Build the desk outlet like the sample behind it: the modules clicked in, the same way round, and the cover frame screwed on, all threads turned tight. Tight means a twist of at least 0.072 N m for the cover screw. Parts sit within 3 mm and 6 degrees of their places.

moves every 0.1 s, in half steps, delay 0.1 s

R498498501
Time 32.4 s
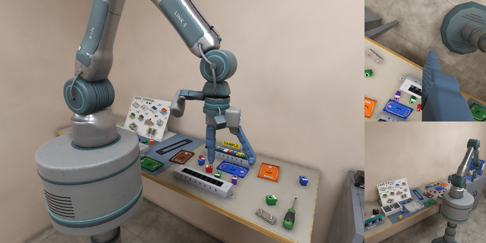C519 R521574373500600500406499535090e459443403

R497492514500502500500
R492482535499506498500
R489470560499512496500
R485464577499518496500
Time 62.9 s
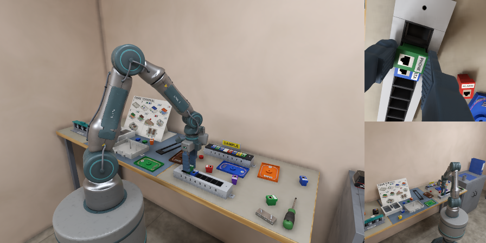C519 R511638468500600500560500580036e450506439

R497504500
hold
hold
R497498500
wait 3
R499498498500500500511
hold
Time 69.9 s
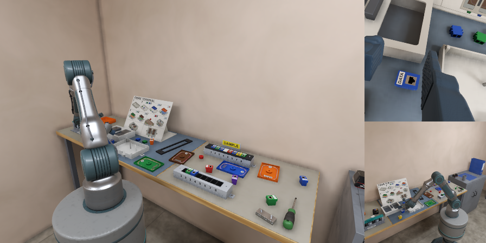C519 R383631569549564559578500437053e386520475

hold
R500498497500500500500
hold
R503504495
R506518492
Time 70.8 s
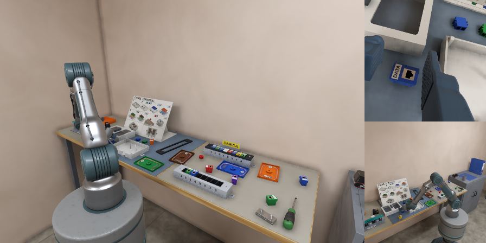C519 R384641568548564560578499437053e384524479

R499520498501500502491
R497506500
R496498501
hold
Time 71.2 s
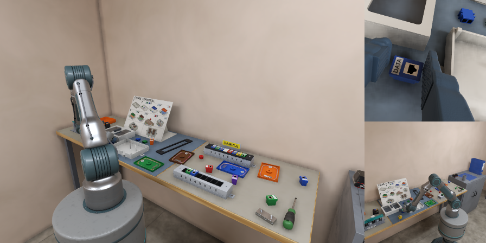C519 R384644568548564560578500437044e382526481

hold
R502496499500500500460
R502496499500500500460
R500496497500500500490
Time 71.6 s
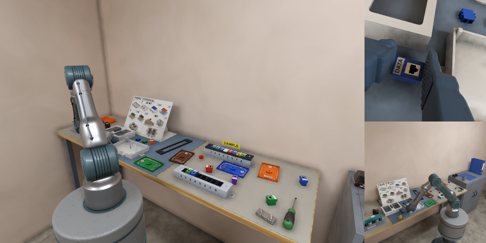C519 R384644568548564560578500437036e382526481

R500498497500500500490
R500498497500500500490
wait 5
R503496497
hold
R505496496
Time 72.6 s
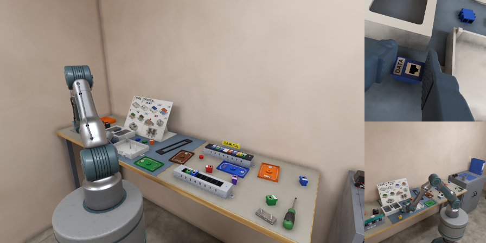C519 R384644568548564560578500437036e382526481

hold
hold
hold
R500472497
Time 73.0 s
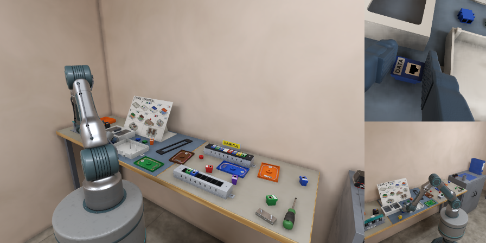C519 R384644568548564560578500437036e383526481

R503444495
R513418487500504500500
R528410474500508500500
R553416454500516500500
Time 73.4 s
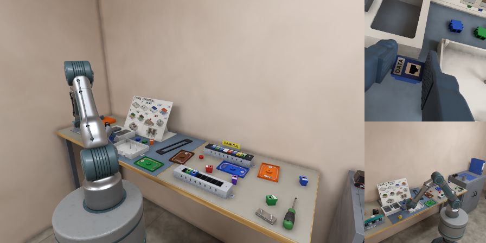C519 R387628565550565558576500435036e388518473

R579430432500524500500
R598454418500530500500
R607474409500534500500
R612490404500538500500
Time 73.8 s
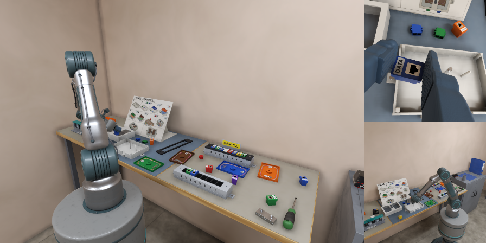C519 R404620551559565549563501423036e398509461

R612496402500542500500
R612500402498544499500
R611500402498546499500
R612500401498548499500
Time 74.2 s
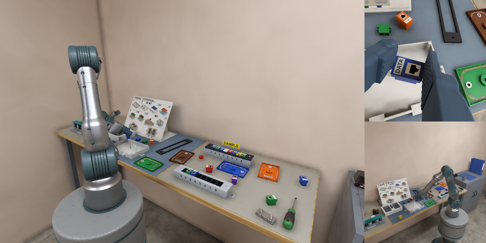C519 R429620529571565527534501406036e405506454

R612500400500550500500
R611500400500550500500
R610498400498550500500
R610498400498548500500
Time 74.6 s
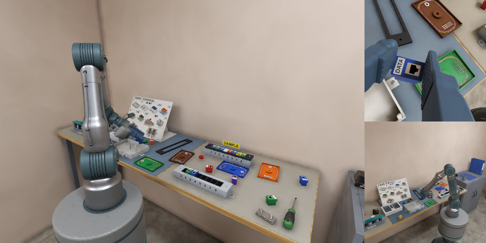C519 R452620509575566501501500400036e413504450

R609498399498548498500
R608500401500548498500
R607500402500546498500
R608498401500542498500
